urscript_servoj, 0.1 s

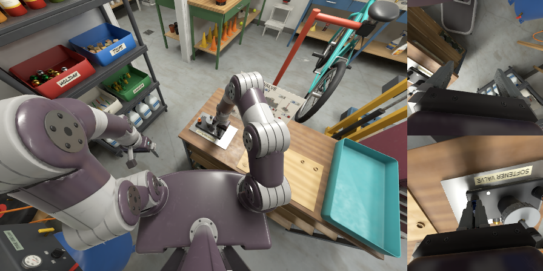R joints -10 45 25 90 -1 20 45, 453 -118 89, 1 0 -100, 57 82 0, 9. L joints 19 -19 31 137 0 31 -19, 233 248 281, 0 0 -100, 0 100 0, 94. Torso joints 848. Base. Camera 3 -1 856, 48 -1 -88, -3 -100 0
servoj([-0.1795, 0.7881, 0.4389, 1.5645, -0.0126, 0.3443, 0.7935]) # right
rq_move(232) # right
servoj([0.3262, -0.3279, 0.5439, 2.3925, 0.0015, 0.5330, -0.3280]) # left
rq_move(0) # left
set_torso([0.848])
set_base([0.000, 0.000, 0.0000])

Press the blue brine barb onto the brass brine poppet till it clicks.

servoj([-0.1775, 0.8144, 0.4430, 1.5491, 0.0050, 0.3377, 0.7732]) # right
rq_move(255) # right
servoj([0.3228, -0.3260, 0.5402, 2.3882, 0.0005, 0.5405, -0.3236]) # left
set_torso([0.847])
set_base([0.000, 0.000, 0.0006])
